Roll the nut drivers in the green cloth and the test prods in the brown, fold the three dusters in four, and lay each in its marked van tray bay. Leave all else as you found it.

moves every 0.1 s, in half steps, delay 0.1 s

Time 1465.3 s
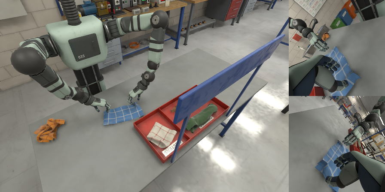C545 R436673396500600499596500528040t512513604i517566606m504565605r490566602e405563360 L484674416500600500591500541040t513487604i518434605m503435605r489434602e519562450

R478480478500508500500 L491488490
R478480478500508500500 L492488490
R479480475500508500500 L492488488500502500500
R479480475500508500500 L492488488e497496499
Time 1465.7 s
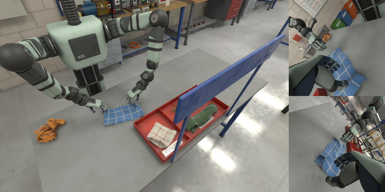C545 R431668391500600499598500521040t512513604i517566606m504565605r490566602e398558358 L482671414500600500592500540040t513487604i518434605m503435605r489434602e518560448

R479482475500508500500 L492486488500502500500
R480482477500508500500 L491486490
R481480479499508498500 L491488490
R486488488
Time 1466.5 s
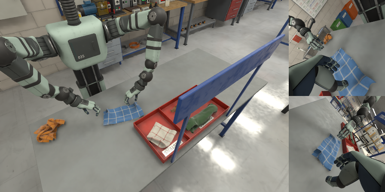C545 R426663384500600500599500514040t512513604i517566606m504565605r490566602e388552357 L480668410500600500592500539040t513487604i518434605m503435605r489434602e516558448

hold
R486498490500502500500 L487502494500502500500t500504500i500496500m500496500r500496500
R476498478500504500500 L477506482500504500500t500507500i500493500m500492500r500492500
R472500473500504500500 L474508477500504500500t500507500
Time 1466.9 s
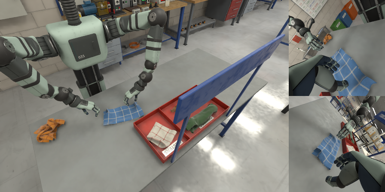C545 R424663382500600500599500513040t512513604i517566606m504565605r490566602e385551356 L479669409500600500593500538046t513490604i518431605m503431605r489431602e515559445

R472500473500504500500 L472508480500504500500
R473500475500504500500 L472508480498504501500
R473498475500506500500 L475508481498504501500
R475498474500506500500 L475508481500504500500
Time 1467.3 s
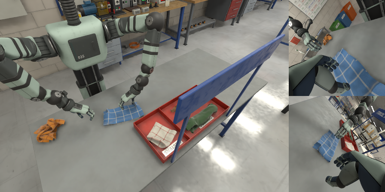C545 R418663375500600500600500509040t512513604i517566606m504565605r490566602e378551355 L473671403500600500594500535055t513494604i518427605m503427605r489426602e513562440

R473498475500504500500 L475508481
R473500475500504500500 L474508479499504498500
R475500474500504500500 L477508480
R485500486 L486504490500502500500
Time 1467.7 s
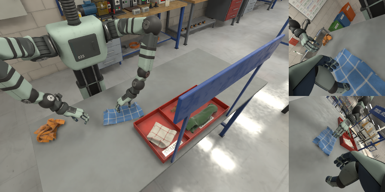C545 R413663370500600500600500506040t512513604i517566606m504565605r490566602e373550355 L468673399501600500595499532055t513494604i518427605m503427605r489426602e510564435

hold
hold
R501498504
hold
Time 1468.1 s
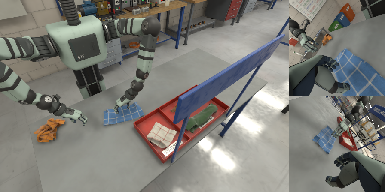C545 R412663369500600500600500506040t512513604i517566606m504565605r490566602e371550355 L467673398500600500595500532055t513494604i518427605m503427605r489426602e509565434

hold
L501512502
L503526501
L503532503
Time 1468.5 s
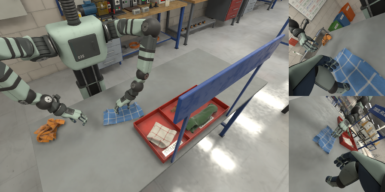C545 R412663369500600500600500506040t512513604i517566606m504565605r490566602e371550355 L468675398500600500595500532055t513494604i518427605m503427605r489426602e509566433

L503532503
L503526503
L501520502
L499518503
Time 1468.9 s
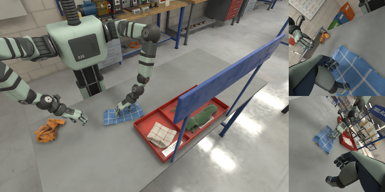C545 R412663369500600500600500506040t512513604i517566606m504565605r490566602e371550355 L468682398500600500595500532055t513494604i518427605m503427605r489426602e509571432

L499516503
hold
L501502502
hold
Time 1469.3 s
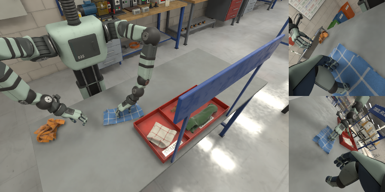C545 R412663369500600500600500506040t512513604i517566606m504565605r490566602e371550355 L468684398500600500595500532055t513494604i518427605m503427605r489426602e509574431

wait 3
L499500503
L499504503
L501506502
L501506502
L499506503
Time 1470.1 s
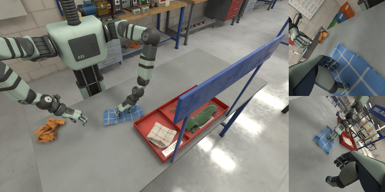C545 R412663369500600500600500506040t512513604i517566606m504565605r490566602e371550355 L468685398500600500595500532055t513494604i518427605m503427605r489426602e509575431

L499508503i500499501
L501508504500498500500
L501506504m500499501
hold
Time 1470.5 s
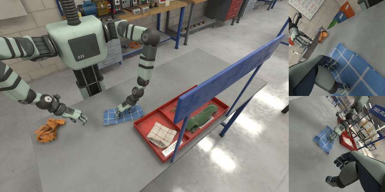C545 R412663369500600500600500506040t512513604i517566606m504565605r490566602e371550355 L468686398500600500595500532055t512495604i518427605m503427605r489426602e509576431

Lt500500501m501499501
Li500498500
Lt501499501m500498501
hold
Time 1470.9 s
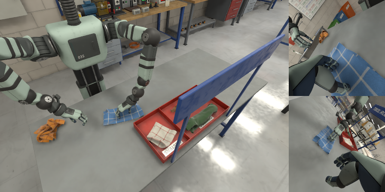C545 R412663369500600500600500506040t512513604i517566606m504565605r490566602e371550355 L468686398500600500594500533056t512495605i518427606m504427605r489426602e509576431

hold
Lt500496500i500502500m500501500r500502500
Lt501486500i500508500m500504500r500505500
L501506504t501476497i499514499m500508499r500505500
Lt502471495i499516499m500510499r500505500
Lt502473492i499516497m500512498r500506500
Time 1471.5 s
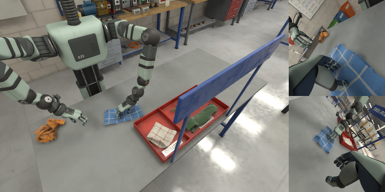C545 R412663369500600500600500506040t512513604i517566606m504565605r490566602e371550355 L468686398500600500594500533028t513477603i517438605m504434604r489431602e509576431

Lt502480493i500516496m500513498r500508500
Li500513496m500512498r500510500
Lt501493498i500510498m500509499r500511500
L501504504t501493498i500509498m500506500r500510500
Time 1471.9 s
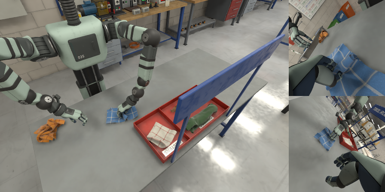C545 R412663369500600500600500506040t512513604i517566606m504565605r490566602e371550355 L468686398500600500594500533002t514462599i517449603m504447603r489440602e509576431

Lt501491497i500510498m500506500r500508500
L501506504t501490496i500511497m500506499r500506500
Lt501488495i500512496m500507498r500504500
L501508504i500512496r500504500
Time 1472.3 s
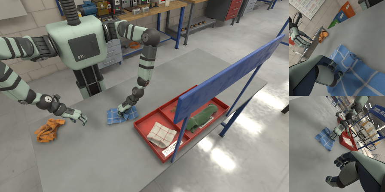C545 R412663369500600500600500506040t512513604i517566606m504565605r490566602e371550355 L468686398500600500594500533000t515463600i517450604m503450604r489450602e509576431

Lt501487494i499513496m500507498
Lt501486494r500503500
L501506504i499513495m501507498
Lt501484493i500514495r500502500
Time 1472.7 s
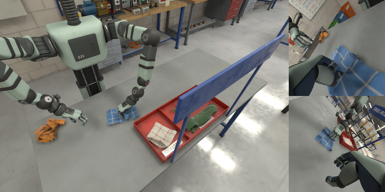C545 R412663369500600500600500506040t512513604i517566606m504565605r490566602e371550355 L468686398500600500595500533000t514463601i517451604m503452604r489453602e509576431

Lm501507497r500502500
hold
Lt501483492i499515494m500508497r500502499
L502506506
hold
Li500516494r500502500
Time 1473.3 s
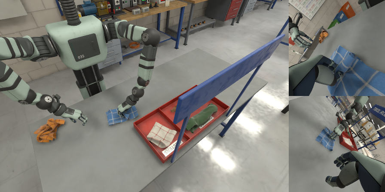C545 R412663369500600500600500506040t512513604i517566606m504565605r490566602e371550355 L468686398500600500594500533000t515463601i517450605m504452605r489455602e509576431

Lt501482491m500508496
hold
Lm500509496
Li498516493
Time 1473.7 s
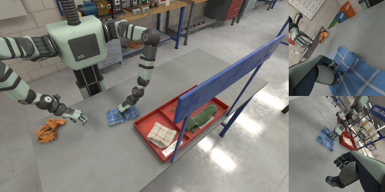C545 R412663369500600500600500506040t512513604i517566606m504565605r490566602e371550355 L468686398500600500594500533000t515463602i519451605m503452605r489456602e509576431

hold
Lr500501500
L501506504
L501498504
L502490506
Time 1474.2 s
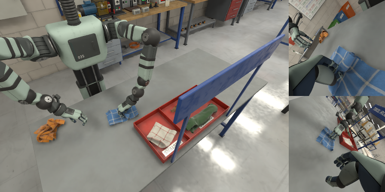C545 R412663369500600500600500506040t512513604i517566606m504565605r490566602e371550355 L468685398500600500594500533000t515463602i518451605m503453605r489457603e509575431

L501484504t501481490i499517493
L501480504
L501478504
L501480504t500480490m501509496r501501500
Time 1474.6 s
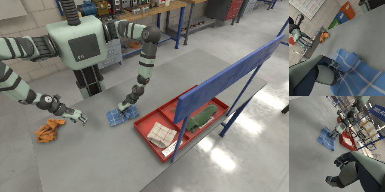C545 R412663369500600500600500506040t512513604i517566606m504565605r490566602e371550355 L468682399500600500594500533000t516464602i521452605m503453605r489457602e509573431

L501480502
L501482502
L499488503r500501499
Lt500479490
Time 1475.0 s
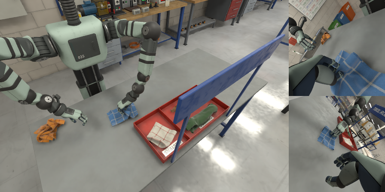C545 R412663369500600500600500506040t512513604i517566606m504565605r490566602e371550355 L469678399500600500594500533000t516464602i522452605m503453606r490458603e509569433

hold
Lr500501500
Lm501510495
Li495517493
L501500502t500479489
Lr500501500
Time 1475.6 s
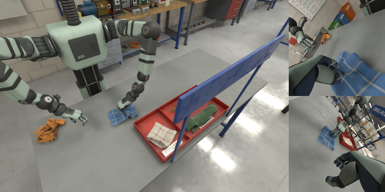C545 R412663369500600500600500506040t512513604i517566606m504565605r490566602e371550355 L469678399500600500594500533000t517464603i524453606m504453606r490458602e509569433

Li492515493
L501498504
Li493515493m500510495r500501500
Li497517492
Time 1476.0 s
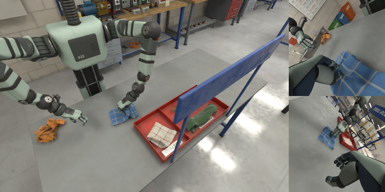C545 R412663369500600500600500506040t512513604i517566606m504565605r490566602e371550355 L469678399500600500594500533000t513463602i518452606m504453606r490459602e509569433

hold
hold
Lt501478489i492514494
Li492513494
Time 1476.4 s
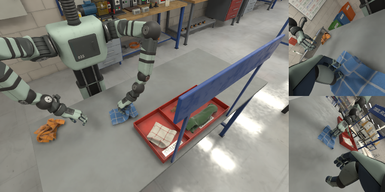C545 R412663369500600500600500506040t512513604i517566606m504565605r490566602e371550355 L469678399500600500594500533000t514464602i525455605m504454605r490460602e509568433

Li494515493
Li498518492m500510496
Lr500501500
Li493516493
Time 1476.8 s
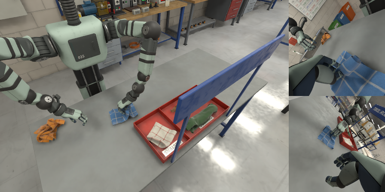C545 R412663369500600500600500506040t512513604i517566606m504565605r490566602e371550355 L469678399500600500594500533000t515463603i524454605m503455605r490460602e509568433

Lt501478488
hold
Lr500501500
L499496503
L498486501
L498478501
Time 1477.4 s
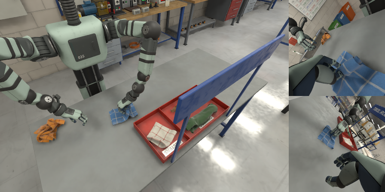C545 R412663369500600500600500506040t512513604i517566606m504565605r490566602e371550355 L469678399500600500594500533000t515463603i525454606m503456605r489461603e509568433

L499476503
L499476503
L500476500
L498478501
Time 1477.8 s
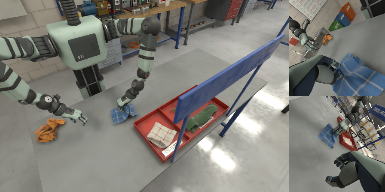C545 R412663369500600500600500506040t512513604i517566606m504565605r490566602e371550355 L469672399500600500594500533000t515463603i525454606m503457605r489461602e509563434

L498478501500498500500
L501480502
hold
hold
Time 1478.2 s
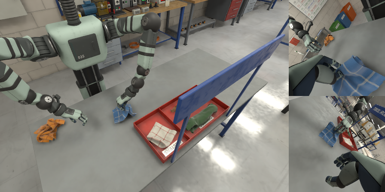C545 R412663369500600500600500506040t512513604i517566606m504565605r490566602e371550355 L469668398500600500594500534000t515463603i525454606m503457605r489461602e509560436

L499500503
hold
L498494501
L501482502500498500500
L501474502
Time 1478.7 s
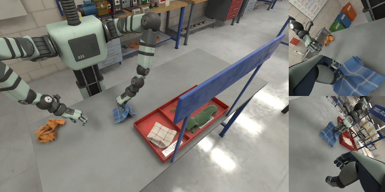C545 R412663369500600500600500506040t512513604i517566606m504565605r490566602e371550355 L468668398500600500594500534000t515463603i525454606m503457605r489461602e508560436

L501472502500496500500
L501472502
L501470502500498500500
L501472502500496500500
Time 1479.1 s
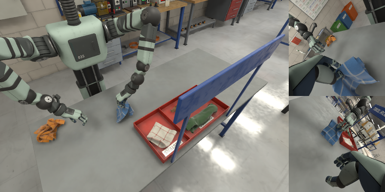C545 R412663369500600500600500506040t512513604i517566606m504565605r490566602e371550355 L469662398500600500593500536000t515463603i525454606m503457605r489461602e508555438

L501472502
L501472502500498500500
L501472502501496502500
L504474501500492500500
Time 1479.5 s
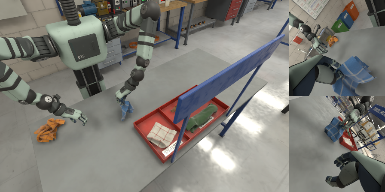C545 R412663369500600500600500506040t512513604i517566606m504565605r490566602e371550355 L469656398500600500592500538000t515463603i525454606m503457605r489461602e508550441

L508478499500486500500
L512482498500482500500
L513484500500480500500
L513484500500478500500
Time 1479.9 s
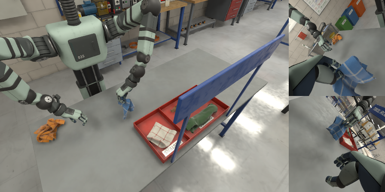C545 R412663369500600500600500506040t512513604i517566606m504565605r490566602e371550355 L471651398500600500587500550000t515463603i525454605m503456605r489461602e509546447

L513484500500478500500m501508495
L513484500500478500500e511494522
L513484500500478500500
L514484498500480500500m502508496
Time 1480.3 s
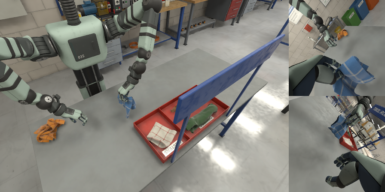C545 R412663369500600500600500506040t512513604i517566606m504565605r490566602e371550355 L474648397500600500578500562000t515463603i525455605m502457605r489461602e510545450

L513484500500480500500
L513484500500478500500
L512484498499478498500
L512486498500478500500
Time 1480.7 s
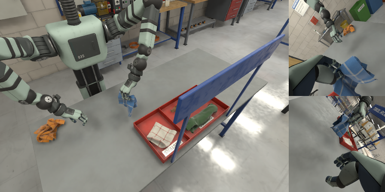C545 R412663369500600500600500506040t512513604i517566606m504565605r490566602e371550355 L477645397500600500567500574000t515463603i525455605m504456605r489461602e511543454

L516492497500480500500
L520496496500480500500
L520498496502478499500
L518498496502478499500
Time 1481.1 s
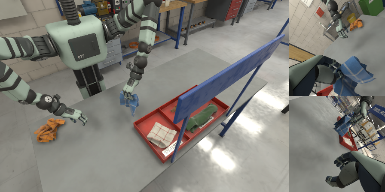C545 R412663369500600500600500506040t512513604i517566606m504565605r490566602e371550355 L480643395499600501555500584000t515463603i525455605m504456605r489461602e511541457

L516498497499478498500
L518498496499480498500
L518498496502480499500
L520496496502478499500
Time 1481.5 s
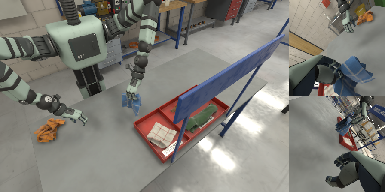C545 R412663369500600500600500506040t512513604i517566606m504565605r490566602e371550355 L484643394500600501540499591000t515463603i525455605m504456605r489461602e511540458

L518496496500478500500
L518498496500478500500
L518498496502478499500
L518498496502478499500
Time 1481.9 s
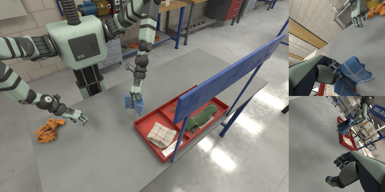C545 R412663369500600500600500506040t512513604i517566606m504565605r490566602e371550355 L489643393500600503522498597000t515463603i525455605m504456606r489461602e510539458

L518498496500480500500
L518498496499480498500
L518498496501478497500
L517496494502478499500
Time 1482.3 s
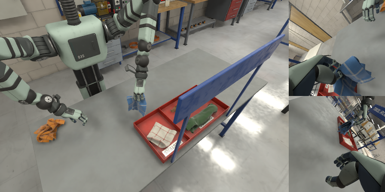C545 R412663369500600500600500506040t512513604i517566606m504565605r490566602e371550355 L493643392500600503509497600000t515463603i525455605m504456606r489461602e509539457

L517496494500480500500
L517498494500480500500
L519502494502478499500
L520504489503478501500
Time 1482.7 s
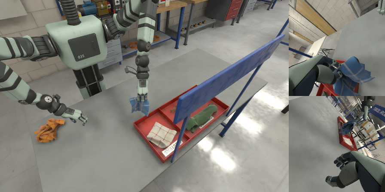C545 R412663369500600500600500506040t512513604i517566606m504565605r490566602e371550355 L497642390499600504493496600000t515463603i525455605m504456606r489461602e507538456

L520504489503478501500
L518502490502478499500
L518502490502478499500
L518504490503478501500
